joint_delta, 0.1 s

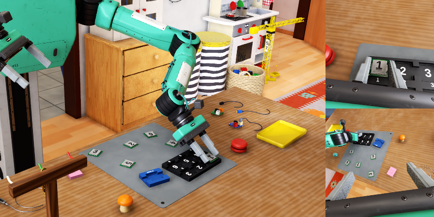R joints 59 54 -36 136 72 -79 -140, 503 -161 1042, 56 52 -65, 57 -81 -15, 110. L joints 69 41 -87 91 22 -65 -108, 765 276 768, 74 21 -63, 14 -98 -16, 36. Torso joints 532. Camera 1625 -634 1495, -70 58 -42, 62 78 5

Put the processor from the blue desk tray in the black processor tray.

R500500500500500501500500 L497495499492499501500495
